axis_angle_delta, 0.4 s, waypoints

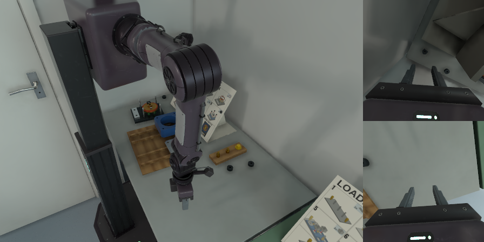R 67 -425 835, 0 0 -100, -41 -91 0, 48. L 583 291 911, -1 0 -100, -96 -29 1, 42. Base. Camera -214 -849 1590, 44 66 -61, 83 -56 -2

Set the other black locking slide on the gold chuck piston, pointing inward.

right position: -0.1 0.0 0.0; rotation: 0.01 -0.98 -0.19 0.1
left position: 0.9 0.5 -9.8; rotation: -0.01 -0.06 -1.00 8.8
base: 0.0 0.0 0.0
